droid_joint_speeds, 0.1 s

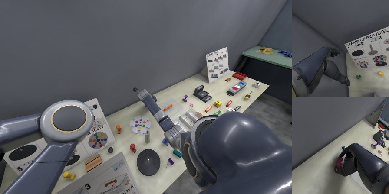R joints 32 38 -32 62 -13 -74 76, 599 -418 15, 16 5 -99, 29 -96 0, 23, tips 15 20 125, 15 73 126, 6 44 74, -10 40 66, -21 39 59. L joints -36 99 57 113 -79 -97 -55, 433 319 374, 0 0 -100, -94 -34 0, 96, tips 15 12 123, 21 -106 124, 4 -106 125, -13 -107 122, -28 -104 102. Torso joints 601. Base. Camera 102 -48 668, 60 -42 -68, -57 -82 0

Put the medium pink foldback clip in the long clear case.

[0.00, 0.01, 0.01, 0.05, 0.01, -0.05, -0.02, 0.92, 0.000, 0.010, -0.009, 0.000, 0.000, 0.000, 0.000, 0.000, 0.000, 0.000, 0.000, 0.000, 0.000, 0.000, 0.000, 0.00, 0.00, 0.00, 0.00, 0.00, 0.00, 0.00, 0.00, 0.000, 0.000, 0.000, 0.000, 0.000, 0.000, 0.000, 0.000, 0.000, 0.000, 0.000, 0.000, 0.000, 0.000, 0.000, -0.001, 0.000, 0.000, 0.00]
